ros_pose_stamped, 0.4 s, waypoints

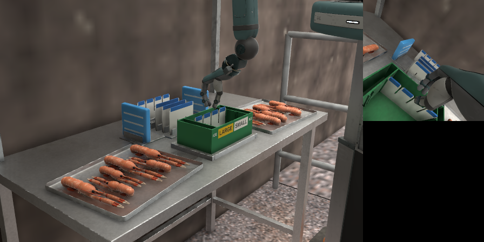R 318 -361 141, 3 -2 -100, 53 -85 3, 14, tips 15 32 125, 24 61 126, 6 61 125. Base. Camera 787 887 522, -26 -91 -32, -96 28 0
pose: {position: {x: 0.3183, y: -0.3615, z: 0.1411}, orientation: {x: 0.961, y: 0.277, z: 0.014, w: 0.013}}
gripper: {position: 0.0138}
thumb: {thumb_x: 0.0153, thumb_y: 0.0324, thumb_z: 0.1245}
index: {index_x: 0.0237, index_y: 0.0614, index_z: 0.1258}
middle: {middle_x: 0.0065, middle_y: 0.0610, middle_z: 0.1252}
base: {forward: 0.0000, left: 0.0000, turn_left: 0.000}

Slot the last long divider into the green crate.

pose: {position: {x: 0.3183, y: -0.3615, z: 0.1511}, orientation: {x: 0.961, y: 0.277, z: 0.014, w: 0.012}}
gripper: {position: 0.0133}
thumb: {thumb_x: 0.0153, thumb_y: 0.0327, thumb_z: 0.1246}
index: {index_x: 0.0237, index_y: 0.0624, index_z: 0.1258}
middle: {middle_x: 0.0065, middle_y: 0.0609, middle_z: 0.1252}
